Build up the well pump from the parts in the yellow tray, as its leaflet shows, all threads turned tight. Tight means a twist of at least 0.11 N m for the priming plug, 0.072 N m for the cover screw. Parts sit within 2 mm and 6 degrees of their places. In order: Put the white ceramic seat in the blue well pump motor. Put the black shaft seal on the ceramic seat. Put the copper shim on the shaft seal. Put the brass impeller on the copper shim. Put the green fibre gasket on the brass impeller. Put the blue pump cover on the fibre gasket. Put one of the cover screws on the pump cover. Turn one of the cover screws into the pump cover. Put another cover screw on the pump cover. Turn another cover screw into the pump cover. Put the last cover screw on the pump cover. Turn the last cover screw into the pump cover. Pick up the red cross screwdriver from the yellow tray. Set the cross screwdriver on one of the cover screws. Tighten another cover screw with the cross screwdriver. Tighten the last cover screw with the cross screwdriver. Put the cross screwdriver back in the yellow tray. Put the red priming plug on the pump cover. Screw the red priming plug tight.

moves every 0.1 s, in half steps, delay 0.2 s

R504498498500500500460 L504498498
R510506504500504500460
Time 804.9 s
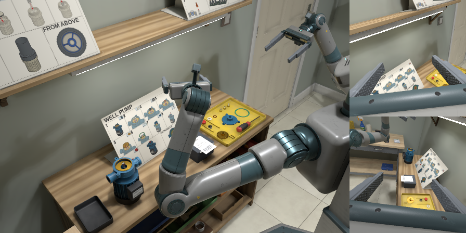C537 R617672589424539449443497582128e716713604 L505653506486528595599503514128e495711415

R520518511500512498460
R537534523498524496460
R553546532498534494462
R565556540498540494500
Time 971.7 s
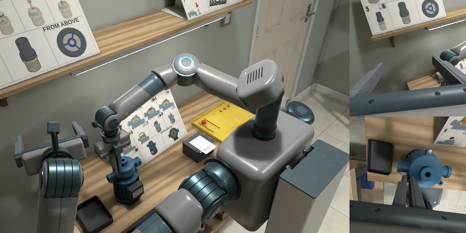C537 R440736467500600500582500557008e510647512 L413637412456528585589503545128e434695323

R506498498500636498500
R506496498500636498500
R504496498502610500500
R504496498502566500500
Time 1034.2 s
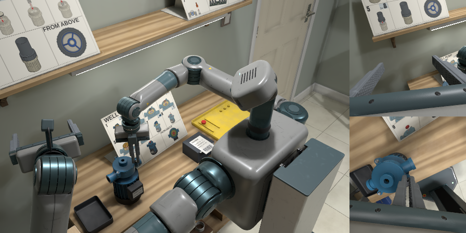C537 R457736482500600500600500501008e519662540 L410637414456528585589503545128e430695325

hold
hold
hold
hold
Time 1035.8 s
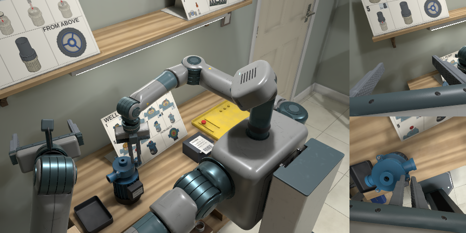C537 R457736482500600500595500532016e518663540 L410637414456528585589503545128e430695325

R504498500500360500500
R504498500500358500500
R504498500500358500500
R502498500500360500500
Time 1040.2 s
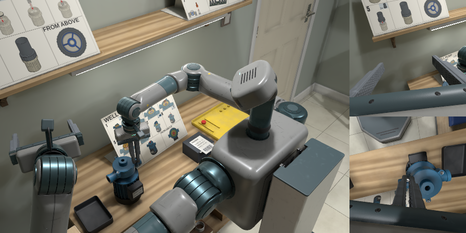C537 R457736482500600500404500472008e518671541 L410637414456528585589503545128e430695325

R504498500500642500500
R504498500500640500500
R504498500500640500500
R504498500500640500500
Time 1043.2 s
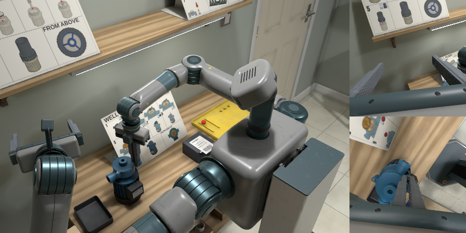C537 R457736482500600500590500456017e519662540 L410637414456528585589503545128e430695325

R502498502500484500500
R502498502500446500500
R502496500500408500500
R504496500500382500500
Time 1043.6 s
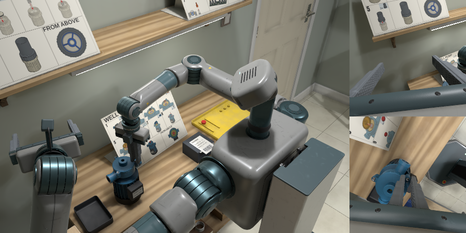C537 R457736482500600500591500458016e518662540 L410637414456528585589503545128e430695325

R504496500500372500500
R504498500500370500500
R502498500500370502500
R502498500500370502500
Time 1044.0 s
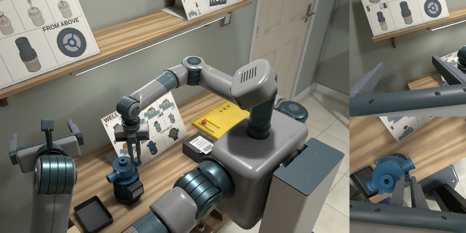C537 R457735482501600500598499517016e518664540 L410637414456528585589503545128e430695325

R504498500500370500500
R504498500500370500500
R504498500500370500500
R502498500500370500500
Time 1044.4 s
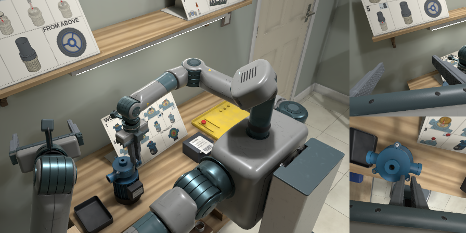C537 R457735482500600500559500581016e518666541 L410637414456528585589503545128e430695325

R502498500500370500500
R502500500500370500500
R502502500500386500500
R504502500500426500500
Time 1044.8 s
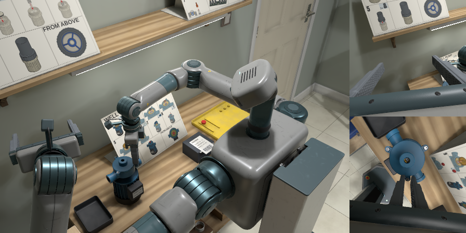C537 R457736482500600500486500599016e518668541 L410637414456528585589503545128e430695325

R504500500500464500500
hold
hold
hold
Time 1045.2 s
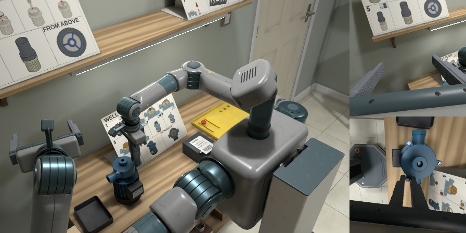C537 R457736482500600500440500580016e518669541 L410637414456528585589503545128e430695325

hold
hold
hold
R502500500
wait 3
R504498500500500500485
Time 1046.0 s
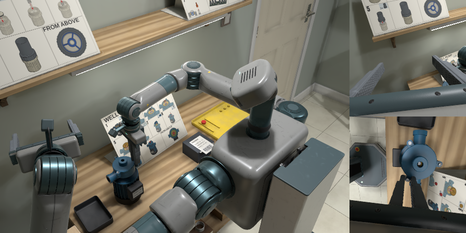C537 R457736482500600500439500579016e518669541 L410637414456528585589503545128e430695325

hold
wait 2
R502498500500502500500
R502498500500534500500
R502498500500576500500
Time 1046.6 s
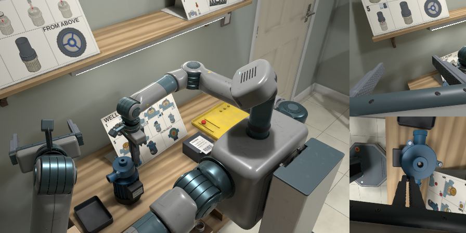C537 R457736482500600500439500579008e518669541 L410637414456528585589503545128e430695325

R502498500500608502500
R502498500500622502500
R502498500500626502500
R502498500500628500500
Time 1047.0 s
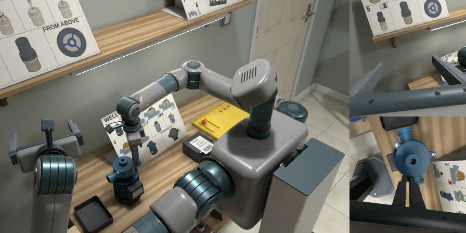C537 R457736482500600500478500598008e518669541 L410637414456528585589503545128e430695325

R502498500500630500500
R502498500500630500500
R502498500502630500500
R504498500502630500500
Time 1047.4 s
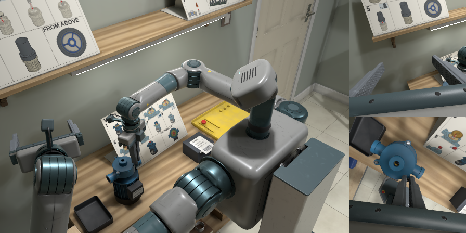C537 R457736482500600500551500586008e518668541 L410637414456528585589503545128e430695325

R504498500502628500500
R504496500500628502500
R504496500500628502500
R504496500500628500500
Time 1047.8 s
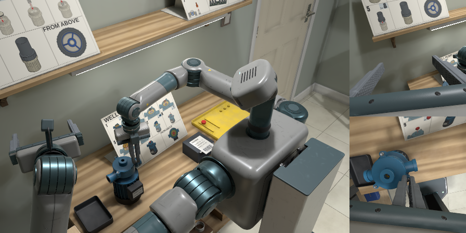C537 R457736482500600500596500527008e518666541 L410637414456528585589503545128e430695325

R502496500500596500500
R502496500500556500500
hold
R504496500500506500500
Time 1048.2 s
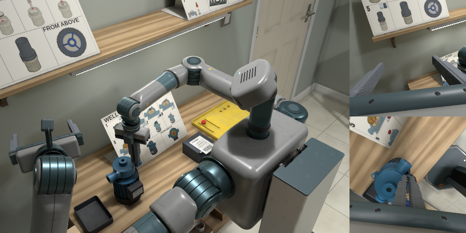C537 R457736482500600500593500463008e518664541 L410637414456528585589503545128e430695325

hold
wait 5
R504494500500500500510
R504494500500500500508
R504496500
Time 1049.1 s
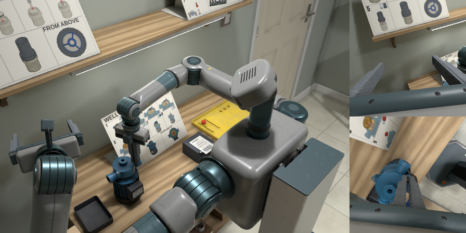C537 R457736482500600500591500458008e518663541 L409637414456528585589503545128e430695325

hold
hold
hold
hold
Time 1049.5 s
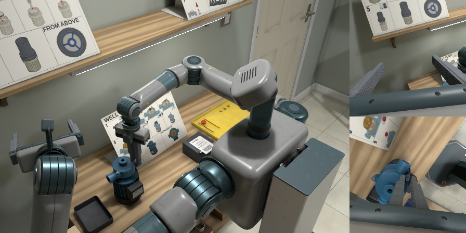C537 R457736482500600500591500458016e518663541 L410637414456528585589503545128e430695325

hold
hold
hold
R502500500
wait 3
R504480500
R510464504500498500500
R533458523502488498500
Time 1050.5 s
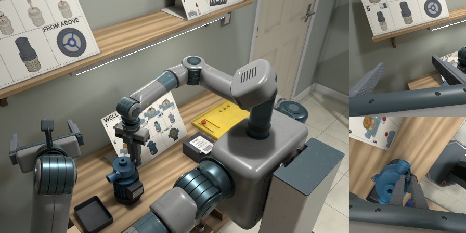C537 R457736482500600500591500458016e518663540 L410637414456528585589503545128e430695325

R559468544504476496525
R586482565504462494500
R603498579504454492500
R611512585504448490500
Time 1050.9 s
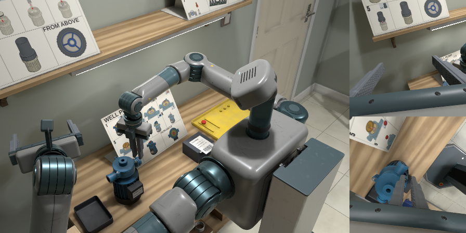C537 R461731485501600501593499463024e522660543 L409637414456528585589503545128e430695325

R613522585504444490500
R611528583504440488500
R611530583504438488500
R611532585504436486500e588514555
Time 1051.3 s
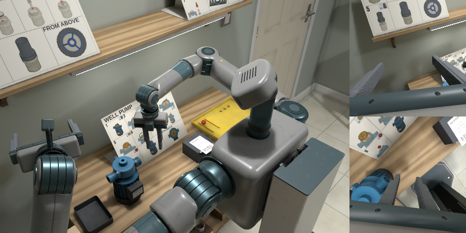C537 R478732499505600504600496492041e535660556 L410637415456528585589503545128e430695325

R611530585502436486500
R611530585499434484500
R611530583499432484500
R611532583499432482500
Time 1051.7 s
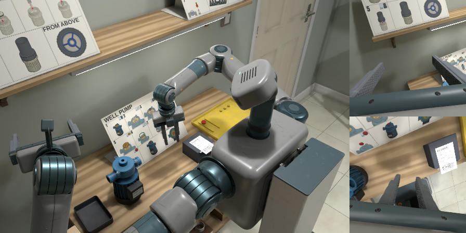C537 R496738513509599509595489529041e551663567 L410637414456528585589503545128e430696325

R611532585497430482500
R611530585495430482500
R611530585495430482500e615514526
R613532583495430480500e617512522
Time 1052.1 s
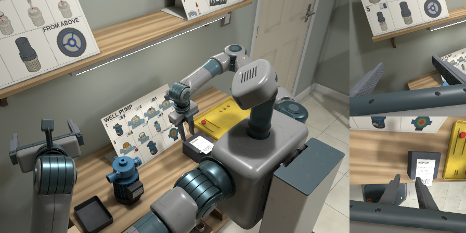C537 R515743528514598513575481563041e569667575 L410637414456528585589503545128e430696325

R611530583495430480500e615510514
R611530583493432478500e618514510
R611530585493432478500e616514502
R611530585491434478500e616512496
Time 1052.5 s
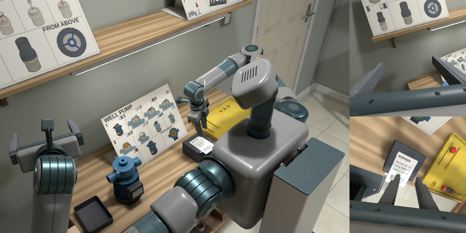C537 R533749543519597517540477588041e589670579 L410637414456528585589503545128e430696325

R611530583491434478500
R611530583491436478500
R611532583491438476500
R611530585491442476500
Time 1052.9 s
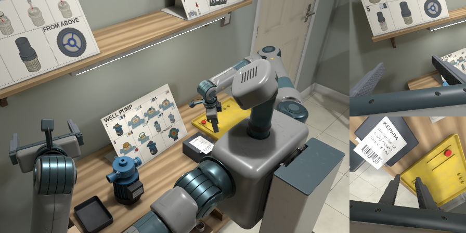C537 R551754557523595520500479598041e610672579 L410637414456528585589503545128e430696325

R611530585491444476500e605506473
R611530585491446478500
R609530581491448478500
R600532575491452478500
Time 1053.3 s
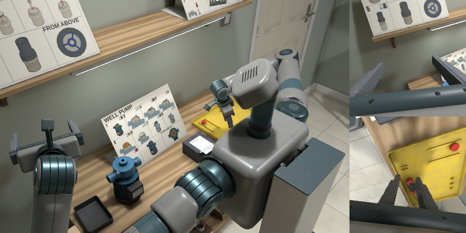C537 R569760572528593524464487592041e630674576 L410637415456528585589503545128e430696325

R588536565491456480500
R562538548496470486500
R537540527
R516528511
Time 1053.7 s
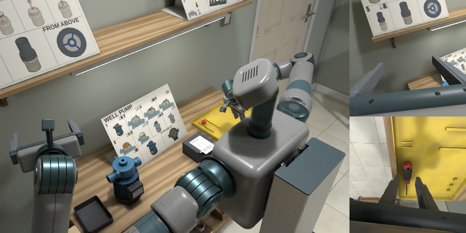C537 R586765585532591528438497579041e645676570 L410637415456528585589503545128e430696325

R506514502500498498500
hold
hold
hold
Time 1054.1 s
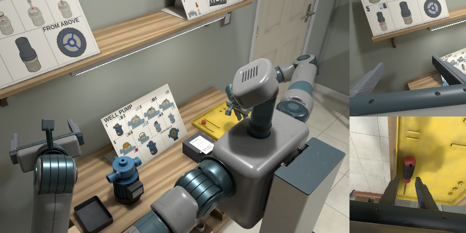C537 R591771589533590529433500574041e647678569 L410637415456528585589503545128e430696325

hold
hold
hold
R500500498
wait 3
R510514508502500502500
R516530513
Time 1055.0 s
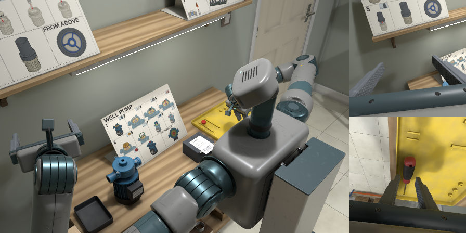C537 R591771589533590529433501574041e647678569 L410637415456528585589503545128e430696325

R518544513
R514546510
R508544504e486508506
R504538502
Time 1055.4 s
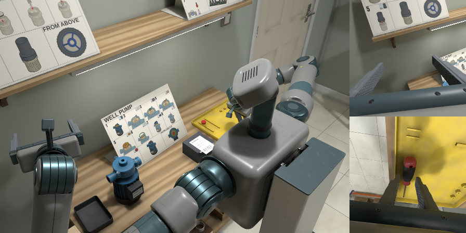C537 R593776591533590530433500574041e648680569 L410637415456528585589503545128e430696325

R502526500
hold
hold
R500498500500500500460
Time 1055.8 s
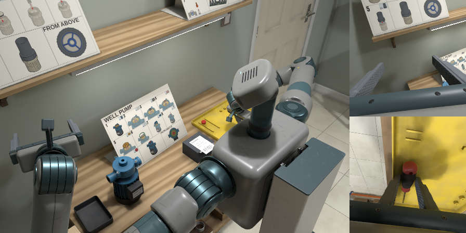C537 R593782591533590530433500574041e646681570 L410637415456528585589503545128e430696325

hold
hold
hold
R502498498
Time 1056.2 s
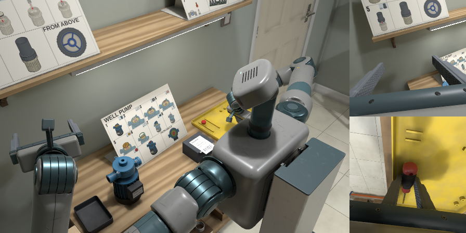C537 R593783591533590530433500574033e646681570 L410637415456528585589503545128e430696325

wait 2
R502482498
R500462498
R492440492498500502500
R481424479494498504500
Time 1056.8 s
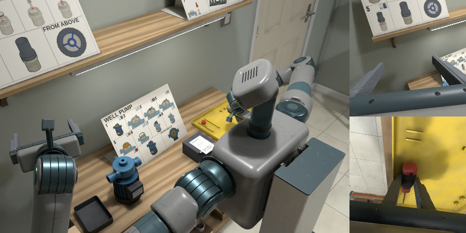C537 R593781591533590530433500574033e646681570 L410637415456528585589503545128e430696325

R461414459490496508500
R440410438484494510500
R424410426480494513500e474466513 Le500498500
R415410421476494513500e465462517
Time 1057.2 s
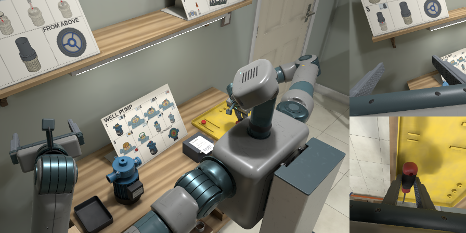C537 R589769587529592527432500573033e649678568 L410637415456528585589503545128e430696325

R415410419476494515500e463462517
R415410417474492515500e460462515
R415410417475492517500e458460515
R413410417475492517500
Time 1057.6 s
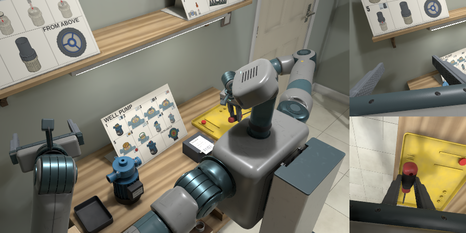C537 R575754574521597516429504570033e644672570 L410637415456528585589503545128e430696325

R411408417473492517500
R409412417473490519500
R409412417471490519500e450464514
R407414417469490521500e446460510
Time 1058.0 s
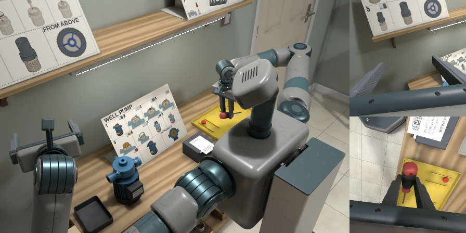C537 R560739560511599502425507566033e637665573 L410637415456528585589503545128e430696325

R403416415467490521500
R401418415465490523500
R399420415465490525500
R397424415463488525500
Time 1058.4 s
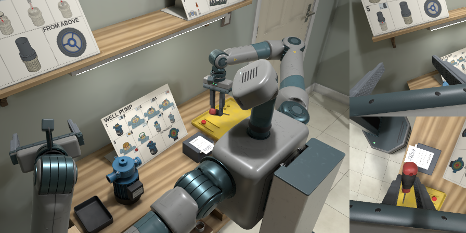C537 R544724545500599484420510559033e628659575 L410637415456528585589503545128e430696325

R395432417461488527500e438498512
R397438419459488527500e438506512
R400448425459488527500e440516512
R402454429459488527500e438526512
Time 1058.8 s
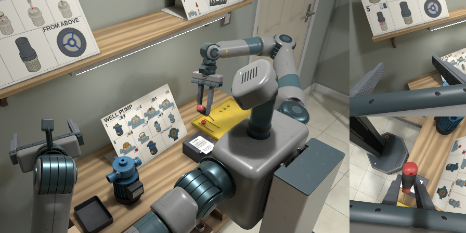C537 R527712531489592463415510551033e618657577 L410637415456528585589503545128e430696325

R404460433459488527500e436538512
R404462435459488527500e436546512
R400468437461488527500e424550508
R394472439463490527500e412552505
